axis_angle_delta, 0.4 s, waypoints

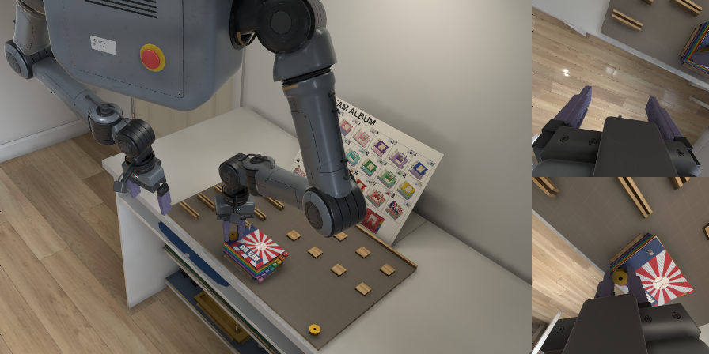R 162 -118 74, 0 0 -100, 55 -83 0, 25. L 92 84 165, 17 -3 -99, -22 -98 0, 94. Base. Camera -803 -502 1053, 76 24 -60, 36 -93 8

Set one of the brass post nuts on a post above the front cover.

right position: 0.0 0.0 0.0; rotation: 0.00 0.00 -1.00 51.5; gripper: 0.0
left position: 0.0 0.0 0.0; rotation: -0.41 -0.91 -0.08 0.1
base: 0.0 0.0 0.0
